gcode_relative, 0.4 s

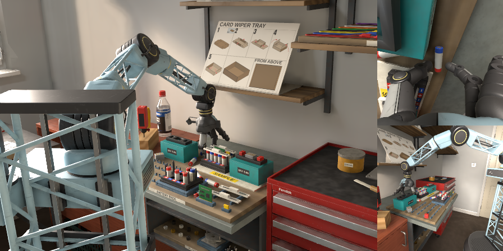R 929 -183 905, 6 -6 -100, 93 -36 7, 30, tips 0 -31 177, 30 120 161, 0 23 178, -30 125 157. Base. Camera -934 -416 1633, 94 16 -31, 16 -99 -4

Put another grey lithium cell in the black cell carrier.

G91 G1 X0.2 Y-7.6 Z46.5 A1.3 B-2.6 C-10.5 S49.5
M100 (thumb) 0.0 -8.8 -1.2
M100 (index) 0.0 -0.2 0.2
M100 (middle) 0.0 11.6 0.1
